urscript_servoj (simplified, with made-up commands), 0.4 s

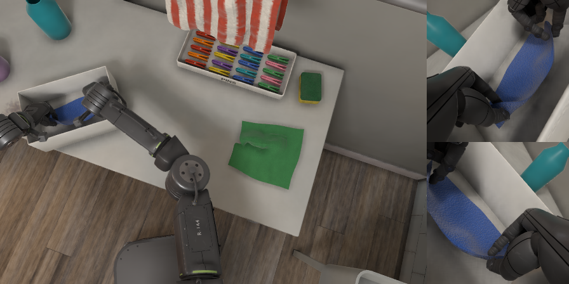R joints 74 5 -71 55 59 -62 21, 659 46 38, -8 4 -100, 88 47 -5, 0, tips 9 25 103, 15 37 103, 5 37 56, -9 36 49, -18 34 45. L joints 106 39 -124 88 80 -38 48, 621 179 41, -7 -6 -100, -98 20 5, 0, tips 12 -33 105, 14 -47 106, 5 -37 56, -8 -34 49, -18 -33 44. Torso joints 679. Camera 269 -253 970, 24 -4 -97, -13 -99 1
right: servoj([1.2979, 0.0883, -1.2311, 0.9633, 1.0234, -1.0788, 0.3746])
right: rq_move(255)
right: set_thumb([0.009, 0.025, 0.103])
right: set_index([0.015, 0.037, 0.103])
right: set_middle([0.005, 0.037, 0.056])
right: set_ring([-0.009, 0.036, 0.049])
right: set_little([-0.018, 0.034, 0.045])
left: servoj([1.8420, 0.6812, -2.1613, 1.5428, 1.4024, -0.6578, 0.8339])
left: rq_move(255)
left: set_thumb([0.012, -0.033, 0.105])
left: set_index([0.014, -0.047, 0.106])
left: set_middle([0.005, -0.037, 0.056])
left: set_ring([-0.008, -0.034, 0.049])
left: set_little([-0.018, -0.033, 0.044])
set_torso([0.679])

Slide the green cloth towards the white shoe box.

right: servoj([1.2981, 0.0887, -1.2317, 0.9642, 1.0223, -1.0789, 0.3752])
right: rq_move(213)
right: set_thumb([0.013, 0.022, 0.104])
right: set_index([0.013, 0.056, 0.105])
right: set_middle([0.005, 0.037, 0.063])
right: set_ring([-0.009, 0.034, 0.055])
right: set_little([-0.018, 0.033, 0.049])
left: rq_move(215)
left: set_thumb([0.012, -0.022, 0.105])
left: set_index([0.013, -0.057, 0.105])
left: set_middle([0.005, -0.037, 0.063])
left: set_ring([-0.009, -0.034, 0.055])
left: set_little([-0.017, -0.032, 0.049])
